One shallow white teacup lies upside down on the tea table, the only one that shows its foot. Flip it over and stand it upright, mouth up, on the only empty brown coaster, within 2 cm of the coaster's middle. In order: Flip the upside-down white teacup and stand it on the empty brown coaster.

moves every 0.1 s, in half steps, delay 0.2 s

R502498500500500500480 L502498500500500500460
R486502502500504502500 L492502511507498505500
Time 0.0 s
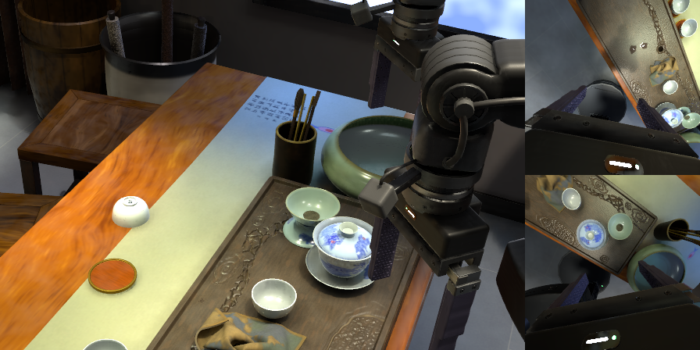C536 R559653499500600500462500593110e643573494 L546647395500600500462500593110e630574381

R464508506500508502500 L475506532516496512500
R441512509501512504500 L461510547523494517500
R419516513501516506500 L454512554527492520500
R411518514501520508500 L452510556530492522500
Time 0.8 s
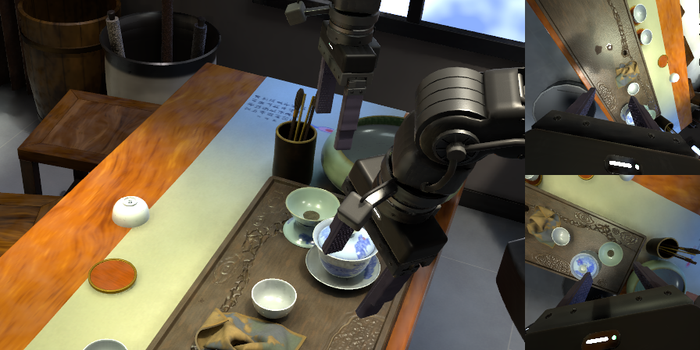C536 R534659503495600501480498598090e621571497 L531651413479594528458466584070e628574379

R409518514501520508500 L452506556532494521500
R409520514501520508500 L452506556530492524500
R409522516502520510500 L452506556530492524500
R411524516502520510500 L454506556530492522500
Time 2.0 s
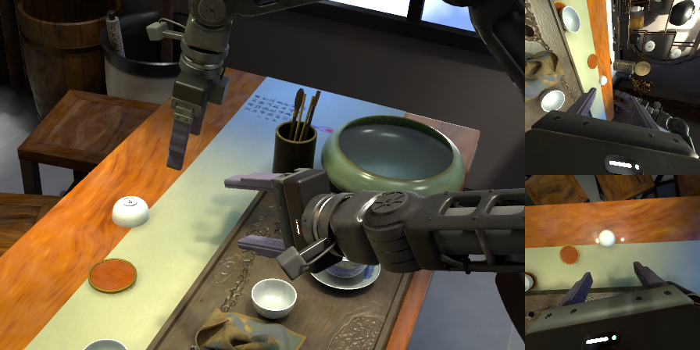C536 R478678513483598507523497597090e573591500 L501657449439544566476410538070e608591362

R453544510501514506500 L462488528523494517500
R451552512501516506500 L461492537527492520500e453680483
R449562510499518508500 L456496543530492522500
R453564508499518508500 L457498545530492522500
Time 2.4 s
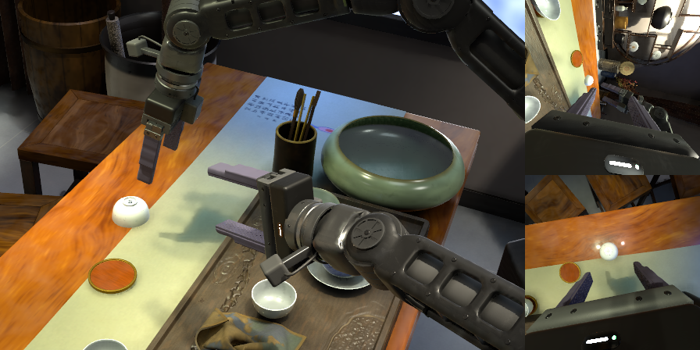C536 R467688515480598509533498594090e564601499 L493657457433527569485404523070e595623346

R462552506501514506500 L460500541527492520500
R478532503501508504500 L474502526521492515500
R492510501 L492502511
hold
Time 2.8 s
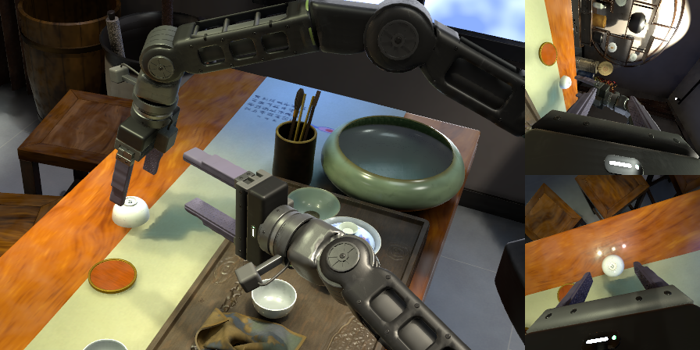C536 R457701517478597511544500590090e555615497 L484658466427504568498400503070e589658354

L502498500
hold
hold
hold
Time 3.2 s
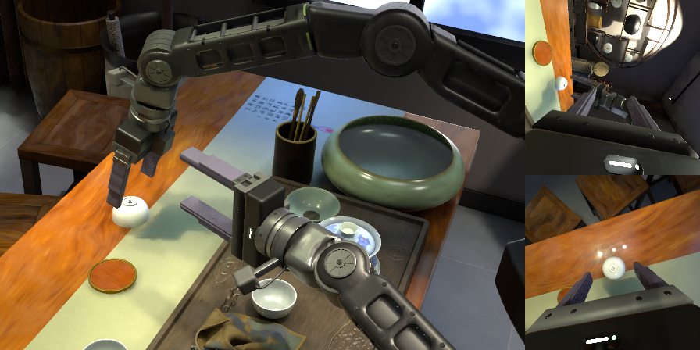C536 R456701517477597511544500590090e554616497 L483658467426501567500400500070e589665357

R506496497 L506496499
hold
R504494499
hold
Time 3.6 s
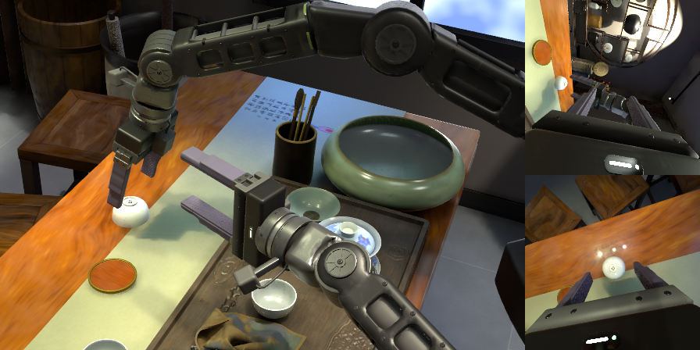C536 R457701517477597511544500590090e554616497 L484658467426500567500400500070e589666357

hold
R498526500
R496552503
R498554502
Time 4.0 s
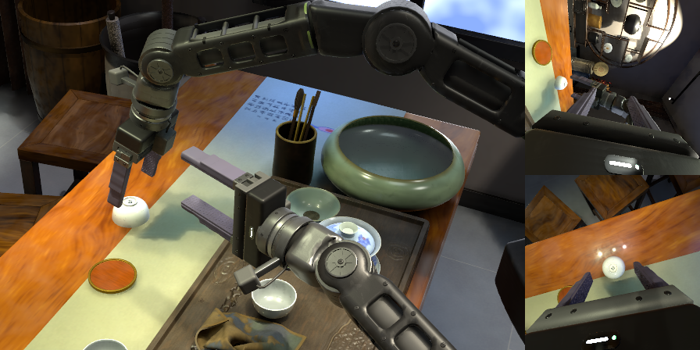C536 R456703517477597511544500590090e554617497 L484658467426500567500400500070e589666357

R500540500
R502530500
R504524499
R504512499
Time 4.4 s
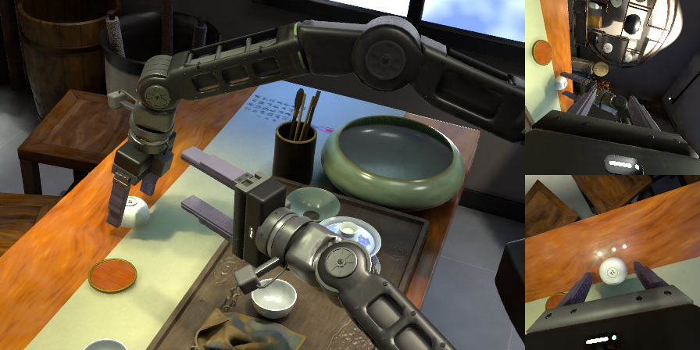C536 R456713517477597511544500590090e552622497 L484658467426501567500400500070e589666357

hold
hold
R502496498502500502460
R502496498500500502460
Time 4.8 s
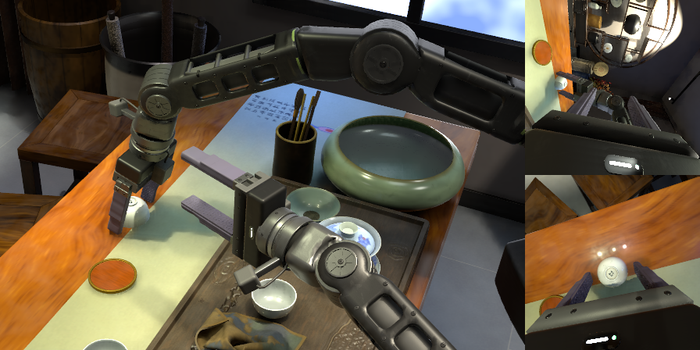C536 R456716517477597511544500590090e551623497 L484658467426500567500400500070e589666357

R502496500500500500460
R502498502500500500460
R504498497500500500460
R504496497500500500460
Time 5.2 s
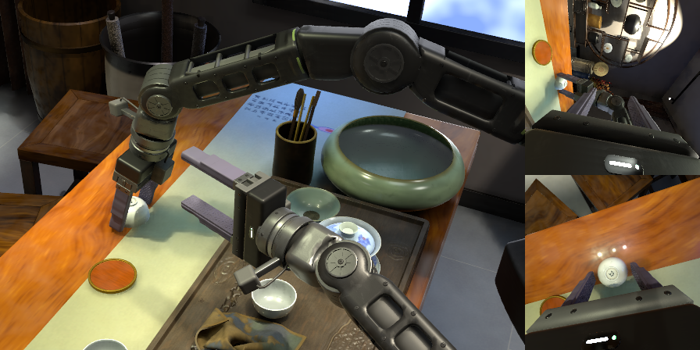C536 R456716517477597512544500590073e552623497 L484658467426500567500400500070e589666357

R502496500500500500490
R502498500500500500490
R504494497500500500490
R503470495
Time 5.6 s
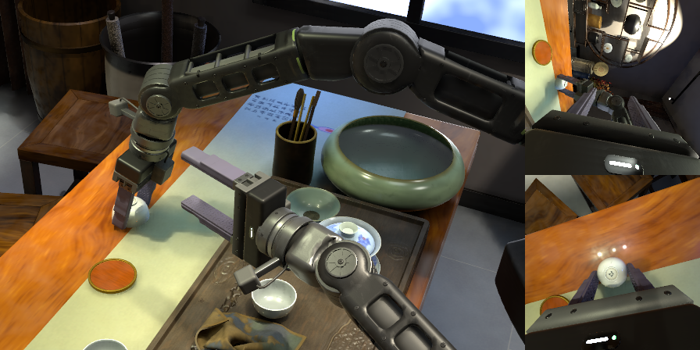C536 R456716517477597511544500590062e551623497 L484658467426500567500400500070e589666357

R503442495
R505418491500502500500
R508404485
R512398474500502500500 L502498500
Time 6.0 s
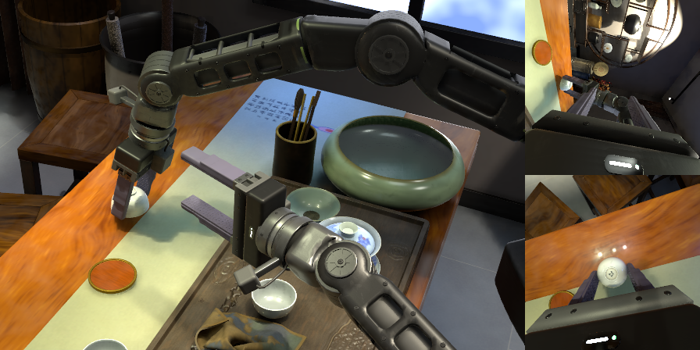C536 R456705516477597511545500589062e553617496 L484658467426500567500400500070e589666357

R515402465500504500500
R516412451
R521420440500504498500
R523426429
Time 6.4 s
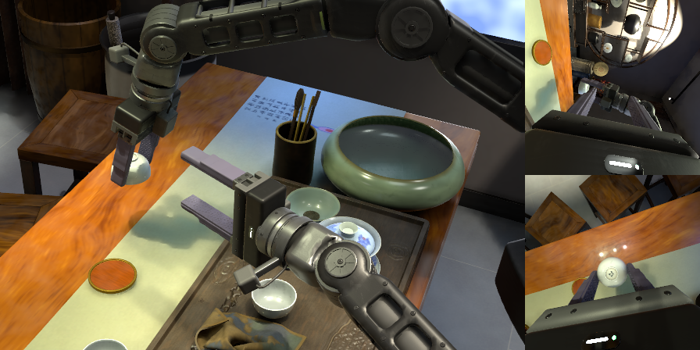C536 R458686510476596512547500589062e557608494 L484658467426500567500400500070e589666357

R527432425500504500500e521460480
R530438422
R534442420500502500500
R542450418500502498500
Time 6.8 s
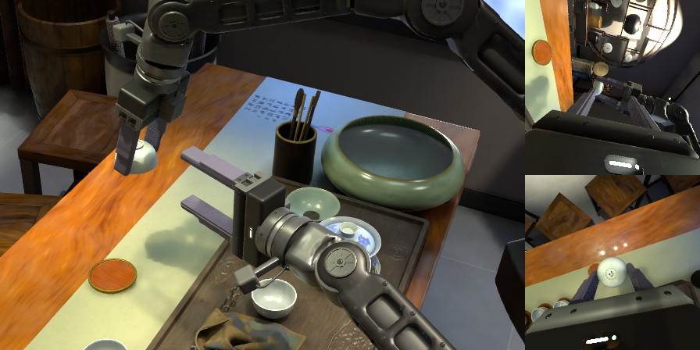C536 R463671495477596513549500587062e563598489 L484658467426500567500400500070e589666357

R548460421500502498500
R549476438500502500500
R542490457 L502498500
R525498478
